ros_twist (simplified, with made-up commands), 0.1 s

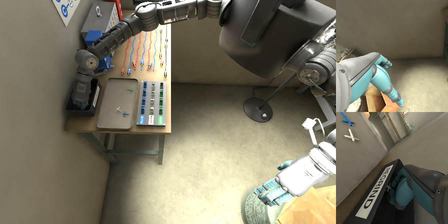R 763 -330 10, 31 -23 -92, 61 79 0, 0, tips 18 36 106, 19 56 107, 7 45 63, -10 43 56. L 424 394 187, 0 0 -100, -100 0 0, 96, tips 15 12 123, 21 -106 124, 4 -106 125, -13 -107 122. Camera 731 234 700, -35 -36 -87, -78 62 5

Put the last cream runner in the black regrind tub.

right_twist: {linear: {x: 0.000, y: 0.000, z: 0.000}, angular: {x: 0.00, y: 0.00, z: 0.00}}
right_gripper: {position: 0.005}
right_thumb: {thumb_x: 0.000, thumb_y: 0.000, thumb_z: 0.000}
right_index: {index_x: 0.000, index_y: 0.000, index_z: 0.000}
right_middle: {middle_x: 0.000, middle_y: -0.010, middle_z: 0.021}
right_ring: {ring_x: 0.000, ring_y: 0.000, ring_z: 0.010}
left_twist: {linear: {x: 0.000, y: 0.000, z: 0.000}, angular: {x: 0.00, y: 0.00, z: 0.00}}
left_gripper: {position: 0.096}
left_thumb: {thumb_x: 0.000, thumb_y: 0.000, thumb_z: 0.000}
left_index: {index_x: 0.000, index_y: 0.000, index_z: 0.000}
left_middle: {middle_x: 0.000, middle_y: 0.000, middle_z: 0.000}
left_ring: {ring_x: 0.000, ring_y: 0.000, ring_z: 0.000}
